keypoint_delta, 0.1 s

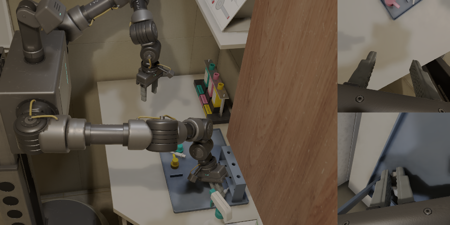R 271 1299 993, 41 84 -34, -70 53 47, 11. L -11 1102 1324, 0 100 0, -59 0 -80, 54. Base. Camera 1327, 4 67 74, 100 -6 0

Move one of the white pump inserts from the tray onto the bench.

R499501506506501514510497505 L500500500 B500500500
